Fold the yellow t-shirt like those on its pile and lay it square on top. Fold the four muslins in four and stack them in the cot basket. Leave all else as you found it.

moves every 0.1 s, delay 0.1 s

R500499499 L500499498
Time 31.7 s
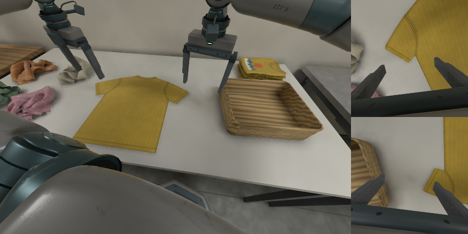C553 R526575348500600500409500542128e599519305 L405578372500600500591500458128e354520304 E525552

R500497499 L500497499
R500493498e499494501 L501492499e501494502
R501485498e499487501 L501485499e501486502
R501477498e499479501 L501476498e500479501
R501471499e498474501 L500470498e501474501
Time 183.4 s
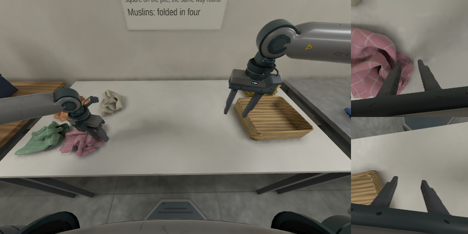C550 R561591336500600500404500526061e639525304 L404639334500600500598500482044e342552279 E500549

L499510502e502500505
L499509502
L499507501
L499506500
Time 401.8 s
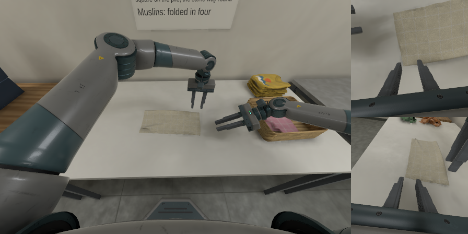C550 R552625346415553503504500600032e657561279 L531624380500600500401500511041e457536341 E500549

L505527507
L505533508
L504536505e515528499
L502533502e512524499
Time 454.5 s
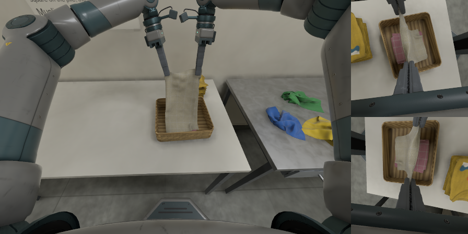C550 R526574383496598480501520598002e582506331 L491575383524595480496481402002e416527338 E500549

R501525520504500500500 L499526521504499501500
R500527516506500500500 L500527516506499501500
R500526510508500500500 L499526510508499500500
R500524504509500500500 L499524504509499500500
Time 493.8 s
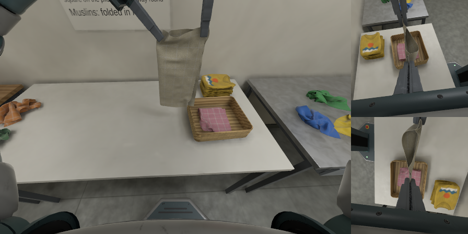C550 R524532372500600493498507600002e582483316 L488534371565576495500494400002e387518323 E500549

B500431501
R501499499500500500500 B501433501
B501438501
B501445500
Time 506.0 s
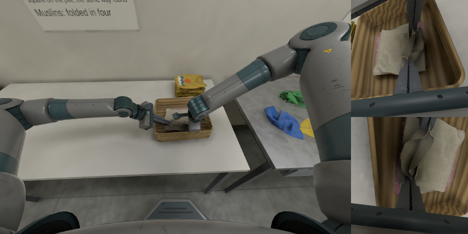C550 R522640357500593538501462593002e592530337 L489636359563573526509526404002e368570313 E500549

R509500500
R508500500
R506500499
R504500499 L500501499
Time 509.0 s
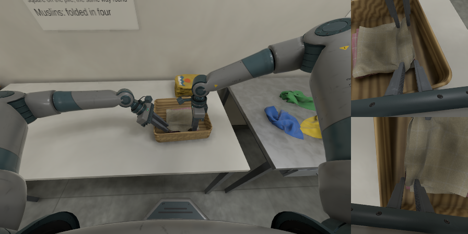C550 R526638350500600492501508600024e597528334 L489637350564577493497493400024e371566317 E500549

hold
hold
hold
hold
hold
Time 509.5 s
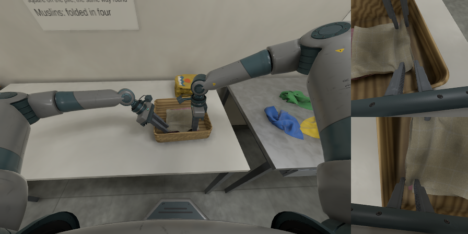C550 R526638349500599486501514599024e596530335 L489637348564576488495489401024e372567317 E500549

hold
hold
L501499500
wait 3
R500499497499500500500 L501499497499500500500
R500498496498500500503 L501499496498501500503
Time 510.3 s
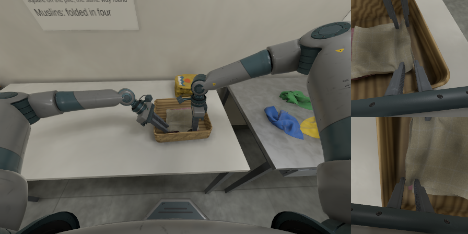C550 R526638349500599486501514599024e596530335 L489637349564576488495489401024e372567317 E500549

R500498495495500500500 L501499494495502500500
R501496495494500500500 L500497494494502500500
R501489496495500500500 L499490496495502500497
R501481498 L497482499498501501500
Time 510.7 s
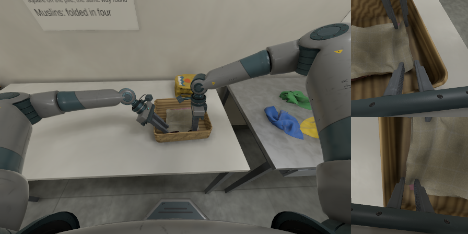C550 R525637348500598483501517598024e596531335 L489637348564575485494485401027e373568318 E500549

R500474501501500501497 L497476502501500503500
R500473504503500502494 L498474505503499506497e504476507
R501473509504501503500 L500474510505499508500e509471511
R501475514505501504500 L502476514505499509497e514469514
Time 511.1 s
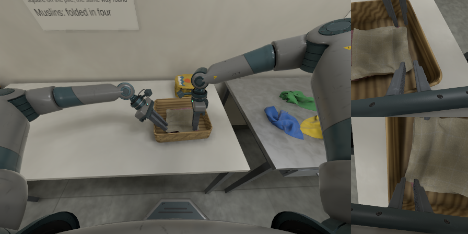C550 R525630348499598481501519598021e598527334 L488630348562576483494483402021e373564319 E500549

R501478518506501504500 L502479517506499510500
R500482520506500504496 L502483519506499510500
R500488520505500504500 L502487520505500510500
R500492521505500504500 L502492521504500510497
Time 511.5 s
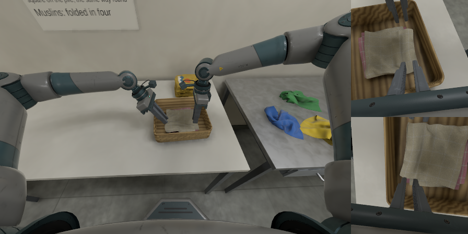C550 R525623354495599487501513599017e601523331 L488623354553584489496489401018e377553323 E500549

R500495522505501504500e503502499 L503495522504499510500
R500496523505501504496e503502499 L503497523504499510500
R500497524504500504500e503505500 L503497524505499510500
R500497525504500504500e502507501 L504497525504499509496
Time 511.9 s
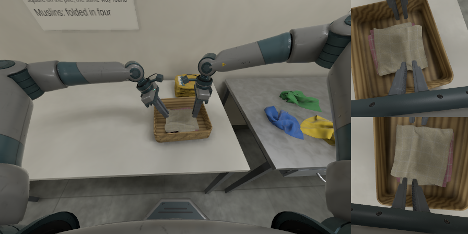C550 R525621360490599492501508600013e603523330 L489621360545589493498493400015e384547328 E500549

R500498525504500504500 L504497525504500509500
R500499524504501504500 L504498524504500508500
R500499521503500503500 L503498521504500507500
R500499517503500502503 L503499516503499506500
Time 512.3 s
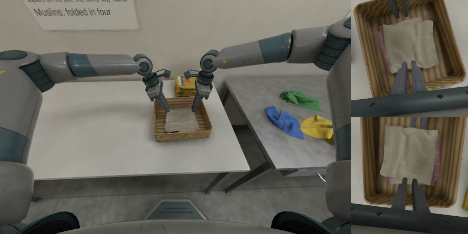C550 R525620370485599497501503600013e604525330 L490620370533594497499498400011e393543332 E500549

R500499512 L502499512502499504500
R500499507502500501496 L501499508501500503500
R500499503
L500499501501500501500
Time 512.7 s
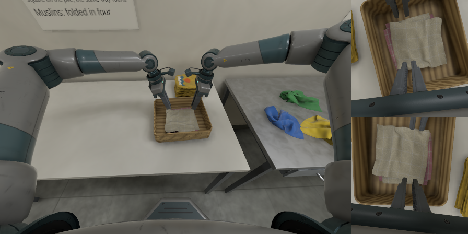C550 R525620375483599499501501600010e604526331 L491620375528596500499500400011e398542334 E500549

hold
hold
hold
hold
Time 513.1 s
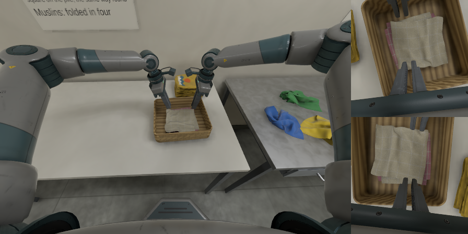C550 R525620376483599500501500600010e604527331 L491620376527596500499501400011e399541335 E500549

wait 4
L499499498
hold
hold
hold
R501499497500499500500 L501499499500500499500
R502500495501498499500 L503499499500500498500
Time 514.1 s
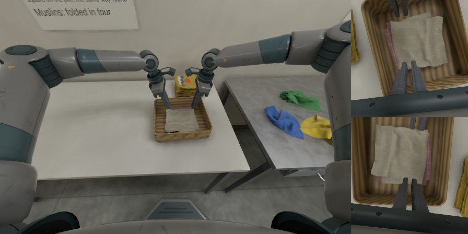C550 R525620376483599500501500600010e604527331 L491620376527596500499501400011e399541335 E500549

R505502490501495498500 L505500498500500496500
R508503485502492497500 L508501497500500494500e496507499
R511505480502489496500 L511503496500500492500
R512507478503487495500 L514504496500500490500
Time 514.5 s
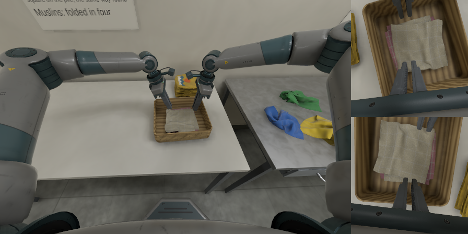C550 R527621372485599500494499600010e605526330 L493620375532595500499501400011e398543334 E500549

R512509477503486494500 L516505496500500489500
R511510478503485494500 L517505497500500489500
R508510480503485494500 L519506496500500489500
R506511482503486495500 L520507496501500489500
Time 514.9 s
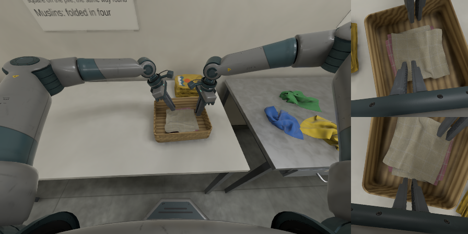C550 R531624365491600502477496597010e608525329 L498622374543590500499500400011e395548334 E500549

R504511484502488495500e495499502 L523509495501500490500
R503512485501491496500 L525509495501500492500e507517503
R502512486501492496500 L527510494500500493500e512514505
R502514488501493496500 L528511494500500494500e513514505
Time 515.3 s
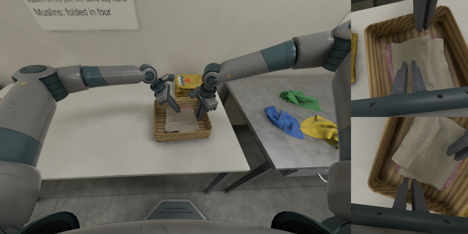C550 R533628360496600504464495593010e607524329 L506625373553585501499501400011e395554334 E500549

R501514489501492497500 L527513494500500494500
R500515491501493497500 L525514495500500494500
R500515493501494497500 L520514496500500494500
R500515494501495498500 L515513497
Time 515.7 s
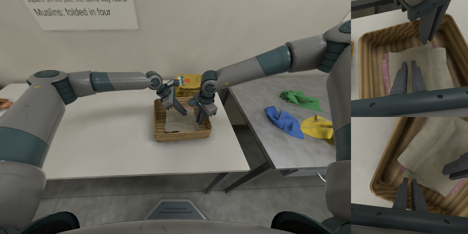C550 R533633357500600505456496590010e605526330 L514629372558581500499501400011e399559335 E500549

R500514495 L510513498
R500513497500498499500 L507513498
R501512498 L505512498501500499500
R500510499 L504510498
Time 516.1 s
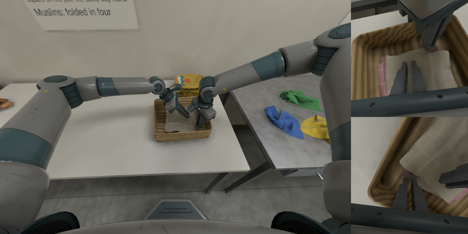C550 R533638356501600505452496588010e604529332 L519634371561579500499501400011e402564336 E500549

R500507499 L502507499
R499504498 L501504499
R500502498
hold
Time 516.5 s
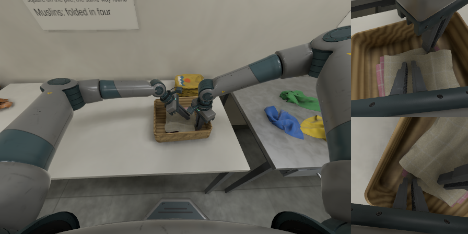C550 R533641356502600505452496588010e603531332 L520637371561579501499501400011e403567336 E500549

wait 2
L500500499
hold
L500501499
L500500500
L500500502
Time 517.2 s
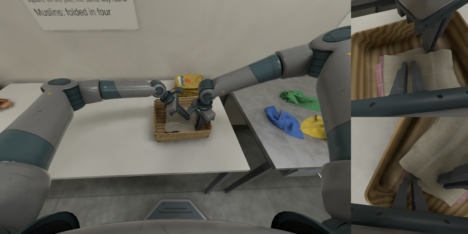C550 R533641356502600505452496588010e603531332 L520638371561579501499501400011e403567336 E500549

L501499504
L502499505
L502499506
L502499508
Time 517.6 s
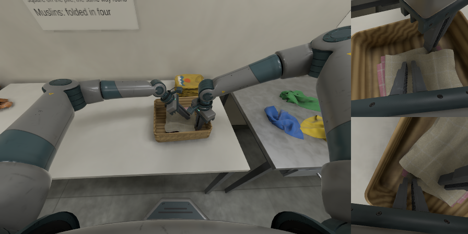C550 R533641356502600505452496588010e603531332 L520638372562579501499501400011e403567336 E500549

L502499509
L502499509
L502499508
L502499507e507501502
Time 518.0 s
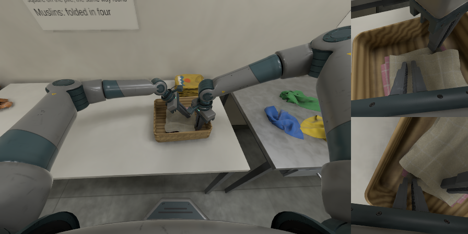C550 R533641356502600505452496588010e603531332 L521638376561579501499501400011e405568336 E500549

L501499506e506499502
hold
L500499501
hold
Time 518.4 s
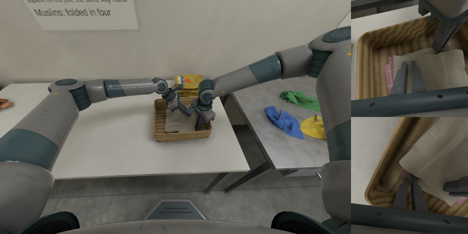C550 R533641356502600505452496588010e603531332 L521638378561579501499501400011e407568337 E500549

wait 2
L499498496
L498497492
L497497487
L496497483
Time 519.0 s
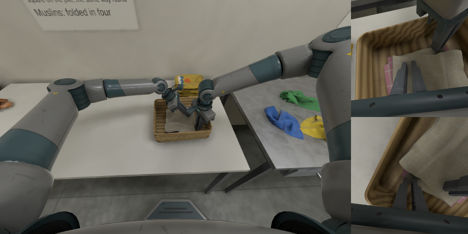C550 R533641356502600505452496588010e603531332 L521638377561579501499501400011e406568337 E500549

L496499483
L497500484
L498503489
L499503493
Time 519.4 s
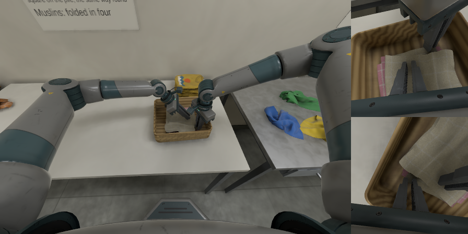C550 R533641356502600505452496588010e603531332 L520638372561579501499502400011e403567336 E500549

L499504496
hold
L500501500
L501500502500500500497
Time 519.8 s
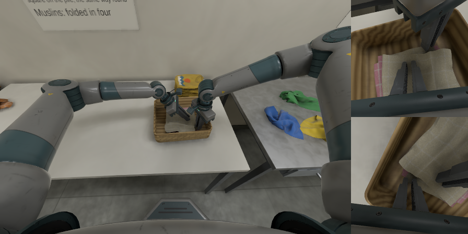C550 R533641356502600505452496588010e603531332 L520639370562579501499502400011e402568335 E500549

L501500505
L501500506500500500504
L502500508
L502500507
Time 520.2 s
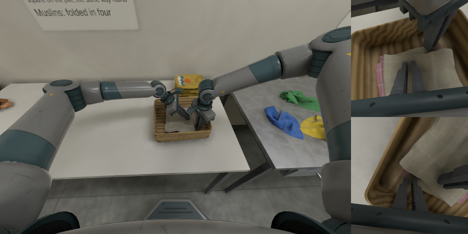C550 R533641356502600506452496588010e603531333 L520639372562579501499501400010e403568336 E500549

hold
L501500502
hold
hold
hold
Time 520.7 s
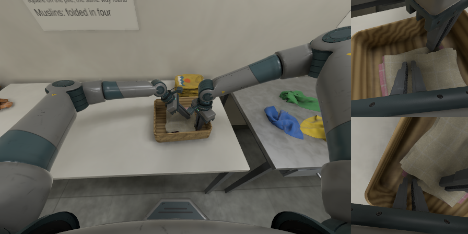C550 R533641356502600506452496588010e603531333 L521639374562579501499501400010e405569336 E500549

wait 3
R500499499 L500497499
R500496499 L499494499
R500491499 L498489500
R500486498500500500503 L497485499e498489501
R499483497499496500500 L495483499e497487501
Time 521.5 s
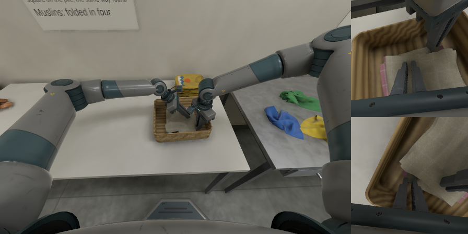C550 R533640355502600505452496588012e603530332 L520637374561579501499501400010e404568336 E500549

R498483497499491500504 L491483499500500501500e495487500
R497485496498486500500 L486485501e492492498
R495487494498484501503 L483486502500500502500e491495497
R494489492497483501500 L480488502e488494496
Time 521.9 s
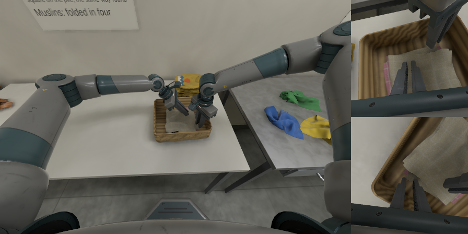C550 R533635355501600504445497583017e604527331 L518632374561579501499501400010e402563336 E500549

R493490491497483500504 L479489502500500502500e489496496
R493493491498483500500 L479491502e487495495
R492494491498483500500 L481492502
R493498490498484500500 L483494502500500501500
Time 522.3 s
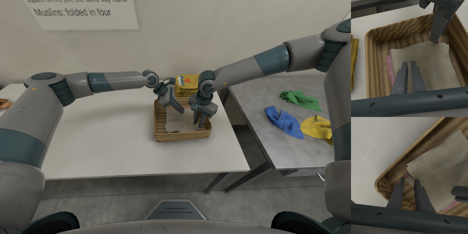C550 R530631352500600501427499569024e604526331 L510629375559581501499501400010e397561334 E500549

R493499490498484500503e494501503 L485494502
R493501490498484500500e492502504 L487495502500500501500
R492502490498483501500e493503504 L487495501
R492503490498483501500 L488496501500500501500
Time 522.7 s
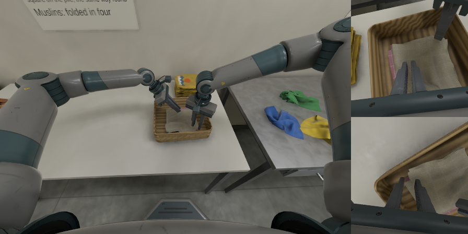C550 R528631349500600499415501553027e602526331 L505627376559581501499501400010e393559332 E500549

R493504492499484501503 L490496501500500501500
R495504494499487500500 L492497501
R497506496499490500500 L493497501500500501500
R498508497 L494498500
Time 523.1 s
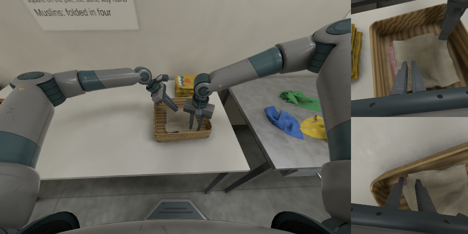C550 R526633347500600497407501537030e600527333 L501626377558582501499501400010e391559331 E500549

R499511497 L496498500
R500510498
R500507499 L499499500
R500503499
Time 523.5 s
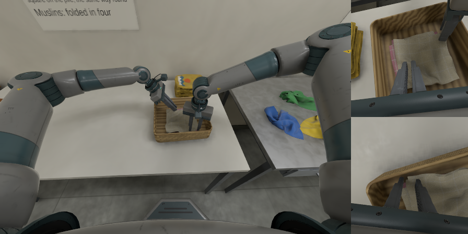C550 R525637346500600496406501534030e600530334 L500626377557582501499501400010e391558331 E500549

hold
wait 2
R500502499
R500505500
R500507500
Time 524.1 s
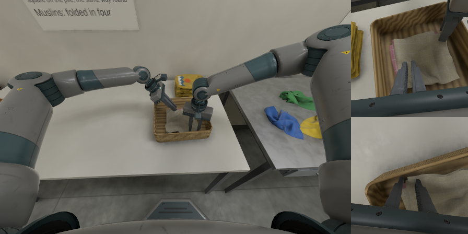C550 R525637346500600496406501534030e599531334 L500626378557582501499501400010e390558331 E500549

R500507500
R500505499
R500503499500500500495
hold
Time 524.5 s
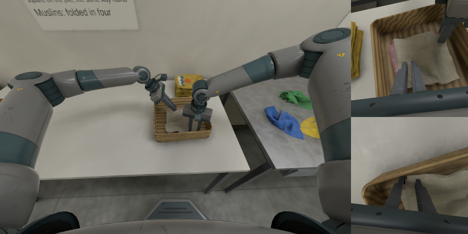C550 R525640346500600496406501534030e599533334 L500626378557582501499501400010e390558331 E500549

R499500500500499500495
R498500500
R497500500500500500495
R497499500
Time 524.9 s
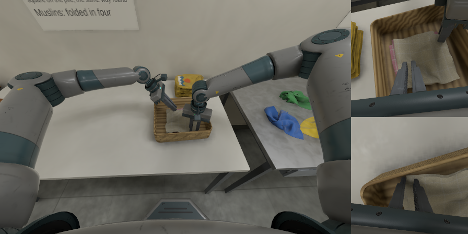C550 R525640347500600496406501533020e598533335 L500626378557582501499501400010e390558331 E500549

R497499500501500500494
hold
R498500500500500500497
R498500500
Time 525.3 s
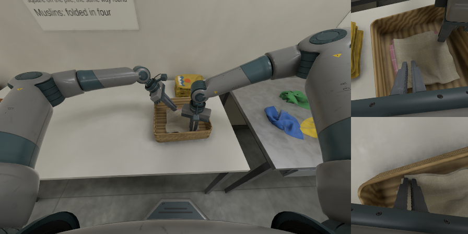C550 R524640347500600497406501533008e598533335 L500626378557582501499501400010e391558331 E500549

R498499500
R498499500
hold
hold
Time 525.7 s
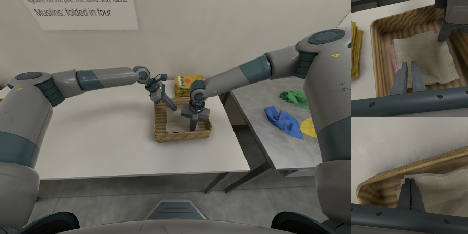C550 R523640347500600496406501533001e597533335 L500626378557582501499501400010e391558331 E500549

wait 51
R501497500
R502494501
R504491503
R505490503
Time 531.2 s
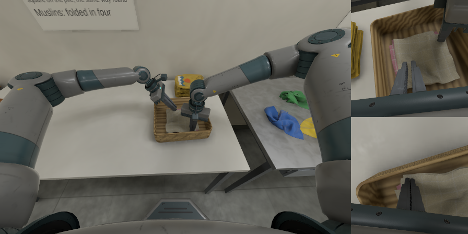C550 R523640347500600496406501533001e597533335 L500626378557582501499501400010e391558331 E500549

R505491504
R504492504
hold
hold
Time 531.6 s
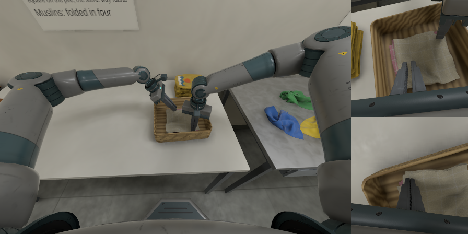C550 R525637349500600496406501533001e599531334 L500626378557582501499501400010e390558331 E500549

hold
hold
R500499498501498500506
R500499496502495500516e498497500
R501499493503491500500
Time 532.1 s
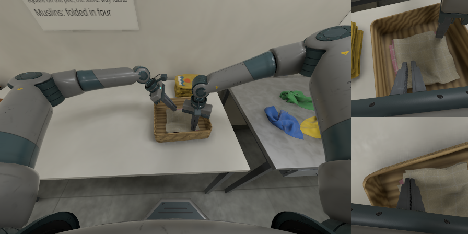C550 R525636349500600496406501533004e599531334 L500626378557582501499501400010e390558331 E500549

R501499491503487500511
R501500489503484500500
R501501489504483500505
R501504490503484500500
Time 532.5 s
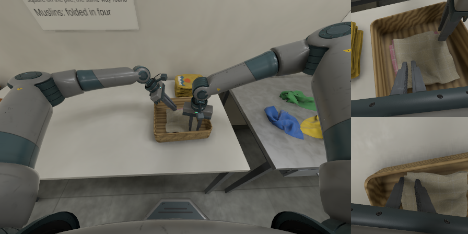C550 R525636347500600500402500520028e599529334 L500626378557582501499501400010e390558331 E500549

R501506491503485500500
R501508494501489500500
R500508495501493500500
R500508498
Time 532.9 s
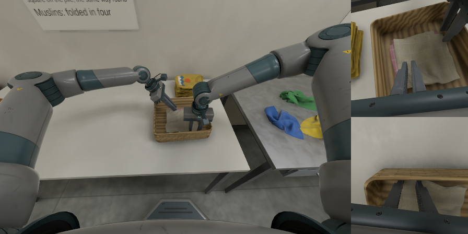C550 R525638344500600503400500504033e600530334 L500626378557582501499501400010e390558331 E500549

R500508498
R500506499
R500505499
R500503499
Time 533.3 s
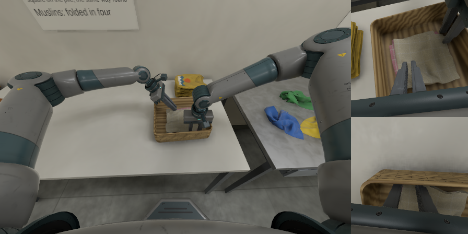C550 R525641344500600503400500500033e599532334 L500626378557582501499501400010e390558331 E500549

R501504499
hold
hold
R501503499499500499497
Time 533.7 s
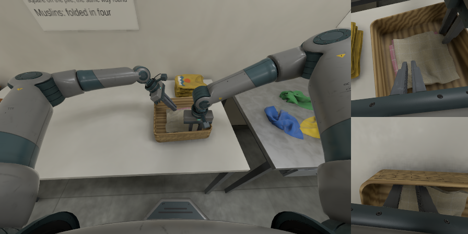C550 R525641344499600504400499499033e600533334 L500626378557582501499501400010e391558331 E500549

R501502499499500499490 L500499499
R501501499
R501501499500500499495e494500502
R500502499e495499502
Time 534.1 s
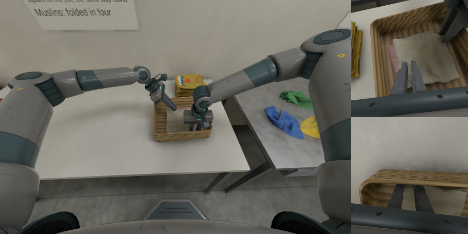C550 R525641344499600504400499499023e600533334 L500626378557582501499501400010e391558331 E500549

hold
hold
hold
R500502499499500500493
